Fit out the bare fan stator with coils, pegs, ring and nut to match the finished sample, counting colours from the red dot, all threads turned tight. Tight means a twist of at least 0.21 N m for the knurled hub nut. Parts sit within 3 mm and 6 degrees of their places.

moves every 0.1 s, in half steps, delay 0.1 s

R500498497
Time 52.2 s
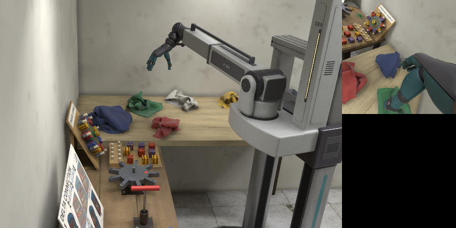C524 R496680794501600500408500460093t515490622i521603619m504605623r487605619l472601598e531631787

Rm500499500
Ri498500500m500485501r500493502l500498501
Ri496500500m500461494r500464501l501481507
Ri495500500m501442477r501441485l504457503
Rm502447465r503438464l509439482
Rm502468470r505460461l509450468
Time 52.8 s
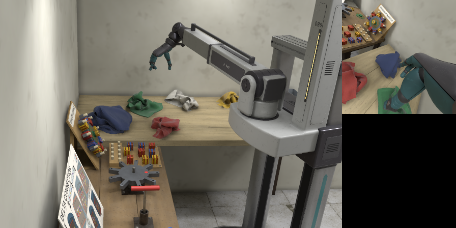C524 R496680794501600500408500460071t515490622i517603619m505549605r488549609l475561603e531631787

Ri499500500r503483471l507472469
Rm501497493
Rl502498494
Rr500499497l501499498 B498504500
B494513500
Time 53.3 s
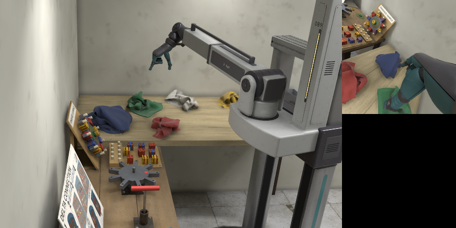C524 R497680794501600499408500460065t515490622i516603619m506537587r491532580l482532572e532631786

B488525500
B483535500
B479542500
B478545500
B479544500
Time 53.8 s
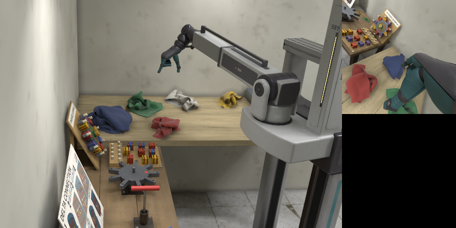C524 R513680781500600500408500460065t515490622i516603619m506537587r491531579l481532571e547631773

B482538500
B486529500
R494502500 B491517500
hold
hold
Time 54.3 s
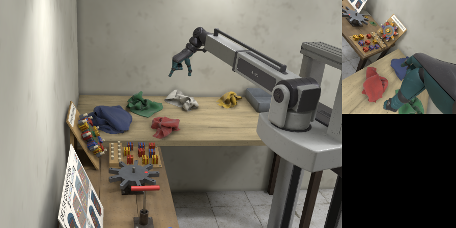C524 R523679771500600500408500460065t515490622i516603619m506537587r491531579l481532571e557631764

hold
hold
hold
hold
hold
